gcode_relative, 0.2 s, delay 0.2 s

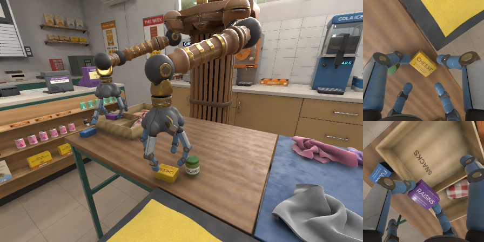R 738 -194 105, 0 0 -100, -23 97 0, 60, tips 0 -39 179, 115 0 177, 0 41 178, -127 0 172. L 874 298 82, 0 0 -100, 99 15 0, 91, tips 0 55 179, 55 0 179, 0 -55 179, -55 0 179. Base. Camera 1230 616 391, -77 -53 -36, -57 82 -2

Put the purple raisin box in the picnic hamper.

T1 G91 G1 X-0.2 Y-9.6 Z-2.4 A0.0 B-0.1 C-2.8 S45.1
T2 G91 G1 X0.0 Y0.0 Z0.0 A0.0 B0.0 C0.0 S91.0
